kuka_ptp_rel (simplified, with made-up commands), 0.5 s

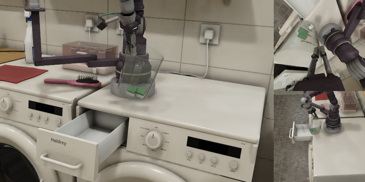R joints 18 14 -21 106 -43 84 74, 145 -64 192, -32 25 -91, -91 -34 23, 4. Camera 1032 -396 371, -88 35 -32, 36 93 4

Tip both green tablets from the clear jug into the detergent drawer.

PTP_REL {A1 3.03, A2 20.71, A3 -8.77, A4 -20.71, A5 9.03, A6 1.56, A7 -2.45}
GRIP(0.4)
